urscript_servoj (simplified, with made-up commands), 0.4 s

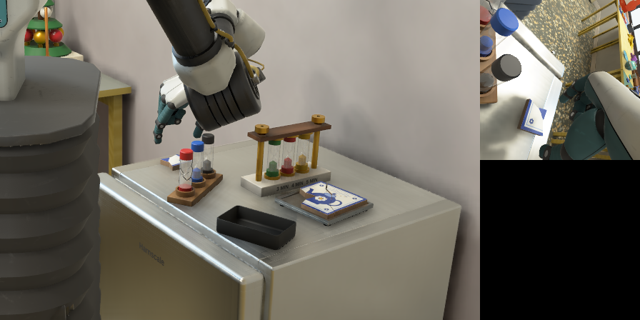R joints 22 27 87 68 -105 -108, 455 -291 790, 27 10 -96, -39 92 -1, 45, tips 15 6 124, 15 88 126, 6 44 74, -10 40 66, -22 39 59. Torso joints 338. Base. Camera -928 -201 1251, 93 -14 -34, -13 -99 5
servoj([0.3827, 0.4705, 1.5193, 1.1786, -1.8349, -1.8920])
rq_move(136)
set_thumb([0.015, 0.006, 0.124])
set_index([0.015, 0.088, 0.126])
set_middle([0.006, 0.044, 0.074])
set_ring([-0.010, 0.040, 0.066])
set_little([-0.022, 0.039, 0.059])
set_torso([0.338])
set_base([0.000, 0.000, 0.0000])

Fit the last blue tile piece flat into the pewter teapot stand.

servoj([0.4317, 0.4168, 1.3927, 1.1245, -1.8835, -2.0588])
rq_move(135)
set_middle([0.006, 0.043, 0.074])
set_ring([-0.010, 0.040, 0.065])
set_little([-0.021, 0.038, 0.059])
